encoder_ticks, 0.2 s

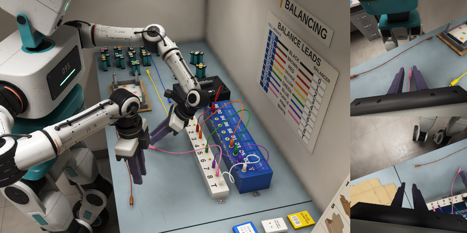R joints 112 48 -101 106 101 -89 57, 459 -220 193, 9 0 -100, 0 100 0, 24. L joints 93 12 -116 62 135 -94 48, 402 82 62, -63 -7 -77, -11 99 0, 30. Torso joints 356. Base. Camera 730 -879 982, -19 75 -63, 97 25 0
3318,2600,902,3259,3195,1040,2695,24,3102,2189,725,2757,3589,973,2595,30,356,0,0,2048

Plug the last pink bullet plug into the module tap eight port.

3318,2599,902,3260,3195,1041,2695,24,3052,2153,724,2663,3590,926,2543,35,356,0,0,2048
